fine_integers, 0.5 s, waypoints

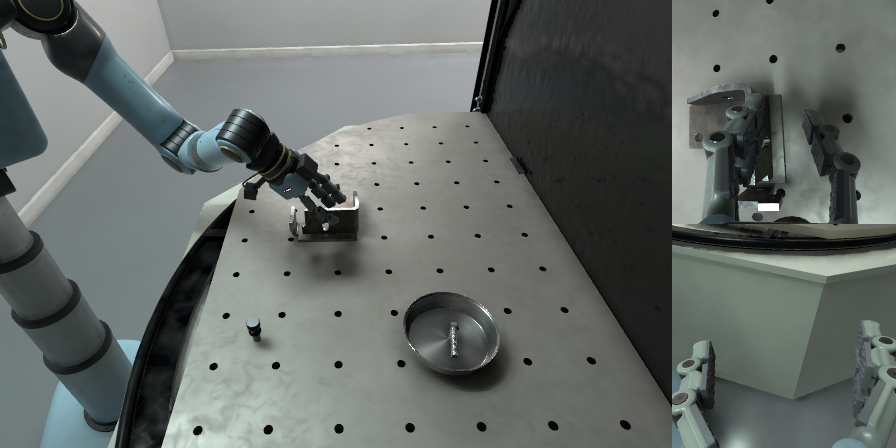R 457 -341 930, 48 81 -34, 88 -47 10, 104. L 503 480 1009, 31 53 -78, 61 -74 -26, 34. Camera 956 48 1500, -55 53 -64, 71 71 -2
45703,-34064,93039,-18626,-11973,-13900,10400,50344,47952,100942,-24931,-7771,-6709,3359

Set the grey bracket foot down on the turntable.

45703,-34059,93042,-18640,-11977,-13901,10400,45001,49028,99519,-24015,-10982,-5936,3362
